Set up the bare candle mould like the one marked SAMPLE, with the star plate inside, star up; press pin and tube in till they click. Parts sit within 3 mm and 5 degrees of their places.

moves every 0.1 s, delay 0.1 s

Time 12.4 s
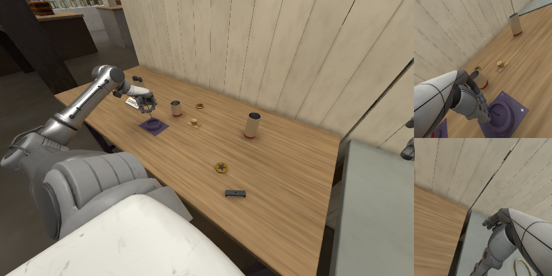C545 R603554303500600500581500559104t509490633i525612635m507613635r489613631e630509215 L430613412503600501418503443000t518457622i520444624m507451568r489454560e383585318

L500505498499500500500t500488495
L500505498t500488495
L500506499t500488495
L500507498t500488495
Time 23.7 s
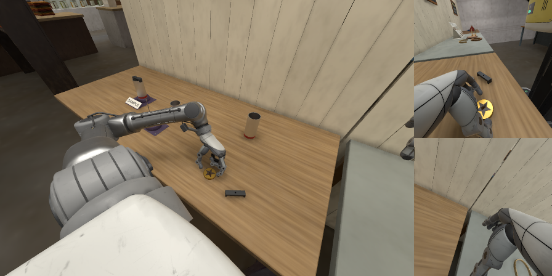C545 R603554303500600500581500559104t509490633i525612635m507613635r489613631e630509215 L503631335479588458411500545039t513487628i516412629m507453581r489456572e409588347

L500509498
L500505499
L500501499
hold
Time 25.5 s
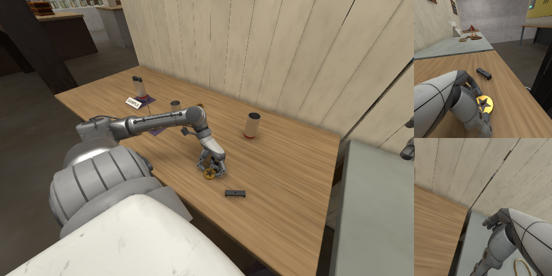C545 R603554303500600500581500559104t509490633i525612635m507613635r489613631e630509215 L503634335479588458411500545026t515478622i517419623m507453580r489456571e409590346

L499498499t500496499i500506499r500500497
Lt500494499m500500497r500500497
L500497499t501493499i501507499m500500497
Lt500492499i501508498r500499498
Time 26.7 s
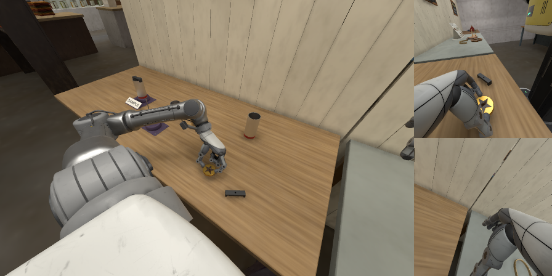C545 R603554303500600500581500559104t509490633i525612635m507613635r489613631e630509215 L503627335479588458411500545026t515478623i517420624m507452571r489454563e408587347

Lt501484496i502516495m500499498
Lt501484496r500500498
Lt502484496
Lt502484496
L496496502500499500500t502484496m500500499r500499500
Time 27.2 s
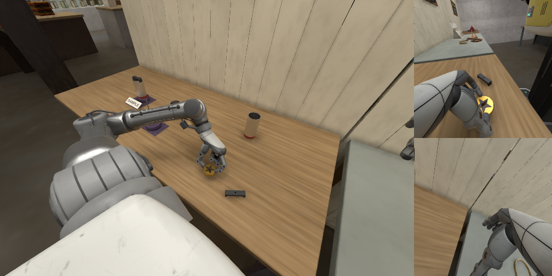C545 R603554303500600500581500559104t509490633i525612635m507613635r489613631e630509215 L503627334479588458411500545026t515478623i517420624m507451568r489454560e409586348

L490492509500498500500t502484496
L481487518500496500500t502484496
L473483525500494500500t502484496
L468480530500492500500t502484496e479484487
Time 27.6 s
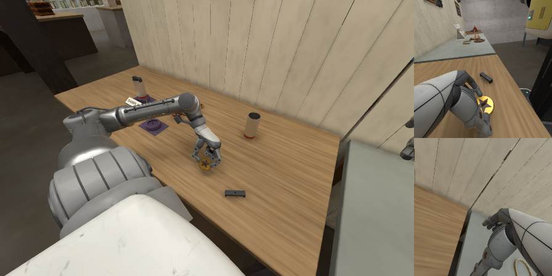C545 R602554303500600500581500559104t509490633i525612635m507613635r489613631e630509215 L498623341481588457409500540026t515478623i517420624m507451567r489453560e405583346

L466477533500489501500t502484496
L465477534500487501500t502484496
L465477534500487501500t502484496
L465477534500486501500t502484496
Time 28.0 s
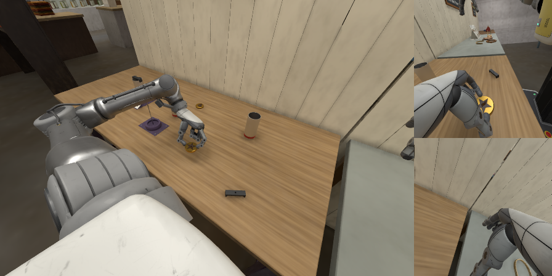C545 R603553303500600500581500559104t509490633i525612635m507613635r489613631e630509215 L483614356489588454403501524026t515478623i517420624m507451567r489453561e395575339

L465477534500484502500t502484496
L464477535500484502500t502484496
L464476534500484501500t502484496
L464476534500483501500t502484496
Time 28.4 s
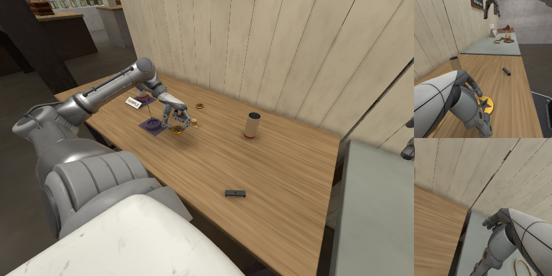C545 R603553303500600500581500559104t509490633i525612635m507613635r489613631e630509215 L469604371500588453400500500026t515478623i517420624m507451567r489453561e389573332

L464477534500483501500t502484496e495488497
L464477534500483501500t502484496
L465476534500483501500t502484496
L465477534500484501500t502484496
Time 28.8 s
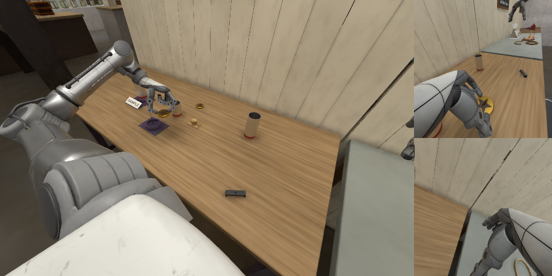C545 R603553303500600500581500559104t509490633i525612635m507613635r489613631e630509215 L454594387512588454403500474026t515478623i517420624m507451567r489453561e386569329

L464477534500485502500t502484496
L465476534500487501500t502484496e505481511
L466476533500488501500t502484496e507479513
L469483529500490501500t502484496e508482512
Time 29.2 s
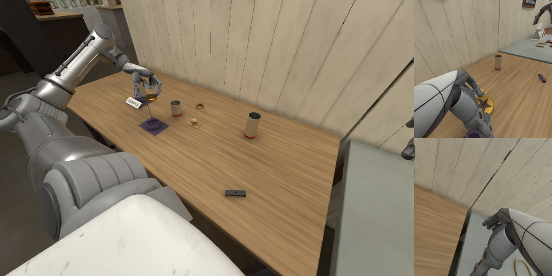C545 R603553303500600500581500559104t509490633i525612635m507613635r489613631e630509215 L439584402521588457411499454026t515478623i517420624m507451567r489453561e387563332

L474494524501492501500t502484496i503516494
L483506516501494501500t502484496
L492516507t502484496
L498518500500498501500t501484496
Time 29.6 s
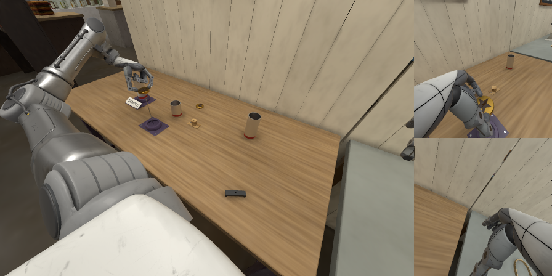C545 R603554303500600500581500559104t509490633i525612635m507613635r489613631e631509215 L430584412525588460417499445026t515478623i517420624m507451567r489453561e389559336

L500513498t501484496
L500507498t502484496
Lt502484496
Lt502484496
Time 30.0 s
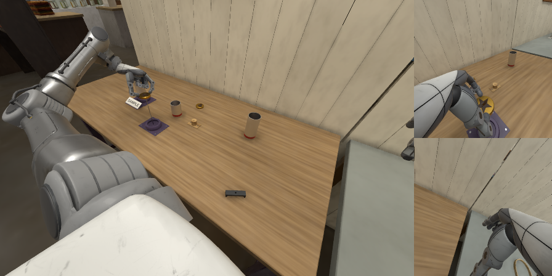C545 R603554303500600500581500559104t509490633i525612635m507613635r489613631e631509215 L430590412525588460417498444026t515478623i517420624m507451567r489453561e389562335

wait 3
L500500499502500501500
L500502500503500502500
L500503499
L500504498
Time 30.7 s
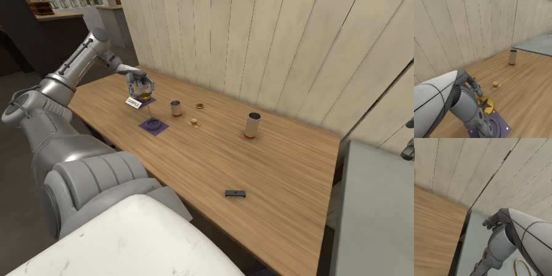C545 R603554303500600500581500559104t509490633i525612635m507613635r489613631e630509215 L430591412524589462417498444026t515478623i517420624m507451567r489453561e389563335

L500505498
L500505499
hold
L500499498
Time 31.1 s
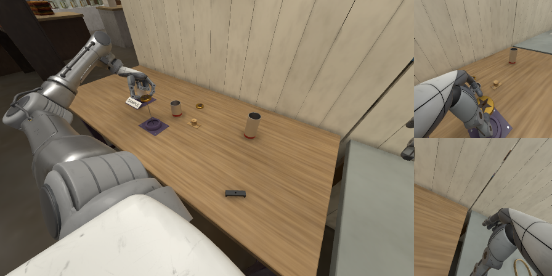C545 R603554303500600500581500559104t509490633i525612635m507613635r489613631e630509215 L430593412523590462417498444026t515478623i517420624m507451567r489453561e388564334

hold
hold
hold
L500506498501500501500
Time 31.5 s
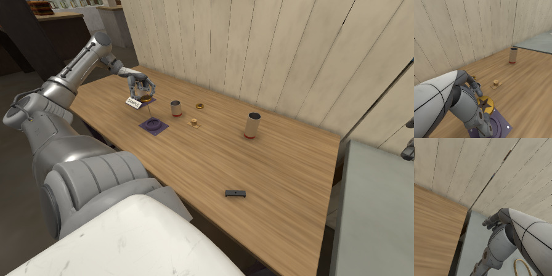C545 R603554303500600500581500559104t509490633i525612635m507613635r489613631e630509215 L430594412524590462417498444026t515478623i517420624m507451567r489453561e388564334

L500515498e499504497
L500525497e500509499
L499531497501501500500e501514498
L500536498e502516498
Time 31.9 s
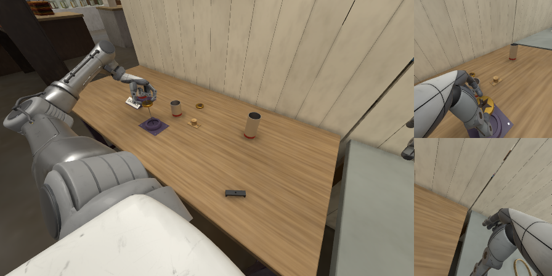C545 R603553303500600500581500559104t509490633i525612635m507613635r489613631e630509215 L430602412523590463417498444026t515478623i517420624m507451567r489453561e388566333

L500539498
R500499498 L500537498
L499535497
L499526498
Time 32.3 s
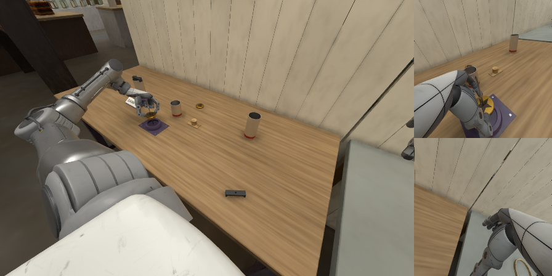C545 R603553303500600500581500559104t509490633i525612635m507613635r489613631e630509215 L430619412523590463417498445026t515478623i517420624m507451567r489453561e389574332

L499519498
L500514498
L500511498
L500505498
